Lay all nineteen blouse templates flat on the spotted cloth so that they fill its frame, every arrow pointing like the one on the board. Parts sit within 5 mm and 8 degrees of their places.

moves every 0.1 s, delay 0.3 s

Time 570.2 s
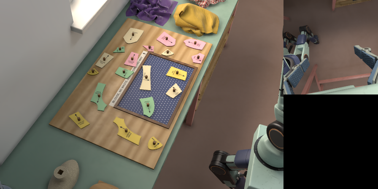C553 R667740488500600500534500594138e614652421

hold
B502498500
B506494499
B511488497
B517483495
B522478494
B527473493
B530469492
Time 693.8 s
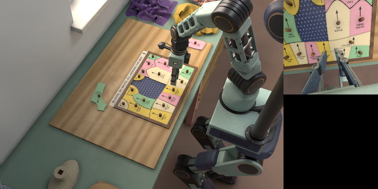C553 R544787494499600500530501595028e564652442

R528501563501499499500
R528500561501499499500e487516545
R528500562501499500500e491519546
R528500563501499500500e496521548
R525502555501499500500e499520543
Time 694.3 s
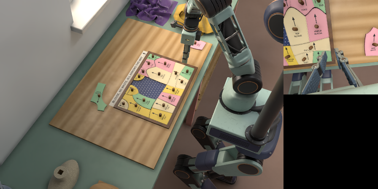C553 R559787528500600499528501596028e555660466

R520504544e501517536
R513508529e501514525
R506510513
R501508503
R500504500
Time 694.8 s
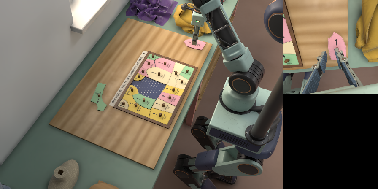C553 R573789557500600499527501596028e555670488

hold
hold
hold
R500505500
R500511500
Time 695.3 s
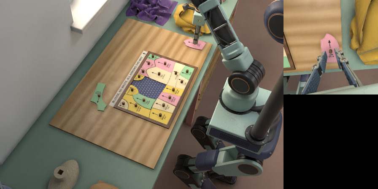C553 R573792559500600500527500596028e555671490

R500511500
R500506500
hold
hold
hold
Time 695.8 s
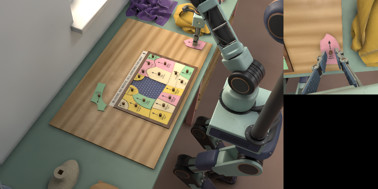C553 R573795559500600500527500596028e554673492

R500500500500500500472
hold
hold
hold
hold
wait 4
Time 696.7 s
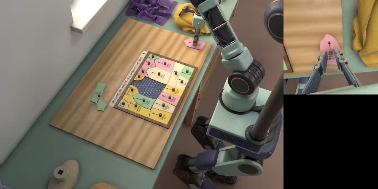C553 R573796559500600500527500596013e554673492

hold
R498494499
R497484496
R491479488
R483482477e496485472
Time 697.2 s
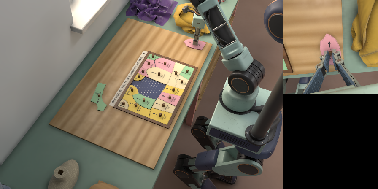C553 R573795559500600500527500596011e554672491

R473488465e493485464
R465495454500501500500e494485458
R461499448
R459500447499501500500
R458500446e499491458
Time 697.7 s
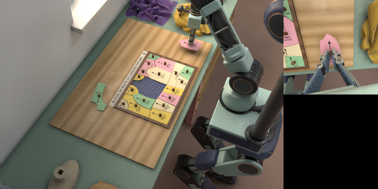C553 R562787544500600501527499596011e553664474

R459500446e500493458
R459500446
R458500446499501500500
R458500447e502499464
R458500446e502501464
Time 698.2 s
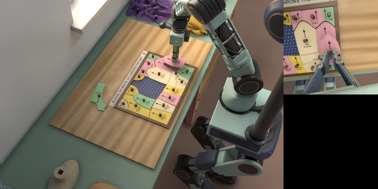C553 R539787514500600501528499596011e553658450

R461502449e501503468
R466506456499501501500e497506474
R473509466
R483512478
R491511488
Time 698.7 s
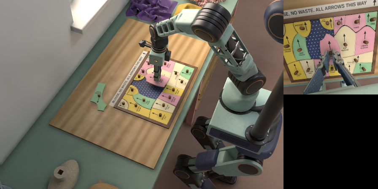C553 R517788486501600501530499595011e553660431

R496508496
R499504500
R500502500500500500500
R501501500
hold
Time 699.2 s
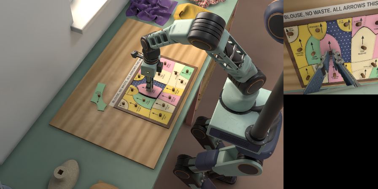C553 R512793480500600500530500595011e550663428

hold
hold
R500504500
R500507500
R500506499
R500502498
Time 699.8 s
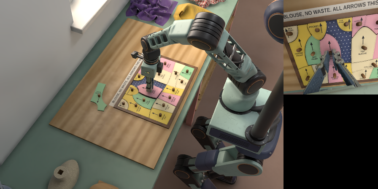C553 R512794480500600500530500595011e549663428

hold
hold
hold
R500500500500500500517
hold
hold
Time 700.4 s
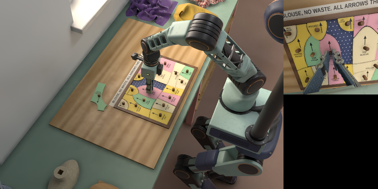C553 R512796479500600500530500595011e548664429

hold
hold
hold
R500495500
R499485500
R493480499
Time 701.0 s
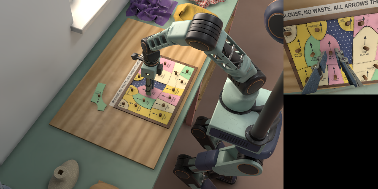C553 R512796479500600500530500595028e548664429

R483483498
R468489496500499500500e489510491
R453495495
R442500493500499500500
R436501492500499500500
